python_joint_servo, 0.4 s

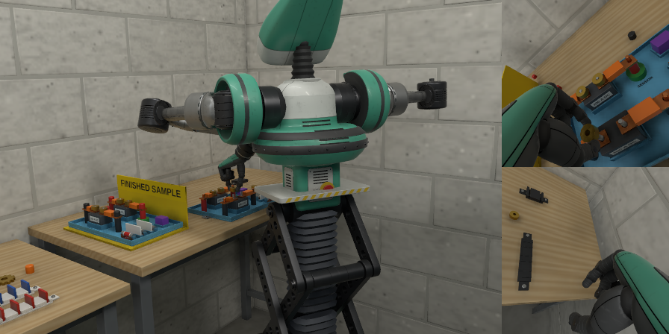R joints 122 87 -122 129 -118 61 -130, 436 -304 191, 0 0 -100, 100 -1 0, 24, tips 15 20 124, 15 74 126, 7 44 74, -10 40 66, -22 39 59. L joints 89 39 -110 137 43 -104 131, 336 113 97, 2 3 -100, -86 -51 -3, 12, tips 16 -27 124, 16 -62 126, 6 -45 62, -10 -43 55, -22 -42 51. Torso joints 326. Base. Camera -1193 642 502, 91 -36 -20, -37 -93 -3
right.servo_j([2.126, 1.525, -2.124, 2.251, -2.064, 1.059, -2.269])
right.gripper.move(0.024)
right.move_thumb(0.015, 0.020, 0.124)
right.move_index(0.015, 0.074, 0.126)
right.move_middle(0.007, 0.044, 0.074)
right.move_ring(-0.010, 0.040, 0.066)
right.move_little(-0.022, 0.039, 0.059)
left.servo_j([1.555, 0.680, -1.928, 2.394, 0.744, -1.815, 2.284])
left.gripper.move(0.012)
left.move_thumb(0.016, -0.027, 0.124)
left.move_index(0.016, -0.062, 0.126)
left.move_middle(0.006, -0.045, 0.062)
left.move_ring(-0.010, -0.043, 0.055)
left.move_little(-0.022, -0.042, 0.051)
torso.move(0.326)
base.move(0.000, 0.000, 0.000)

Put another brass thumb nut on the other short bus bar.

right.servo_j([2.124, 1.525, -2.125, 2.251, -2.066, 1.057, -2.268])
right.move_little(-0.021, 0.039, 0.059)
left.servo_j([1.544, 0.672, -1.945, 2.378, 0.728, -1.806, 2.287])
left.gripper.move(0.000)
left.move_thumb(0.017, -0.039, 0.121)
left.move_index(0.017, -0.051, 0.122)
left.move_ring(-0.010, -0.044, 0.055)
left.move_little(-0.021, -0.041, 0.051)
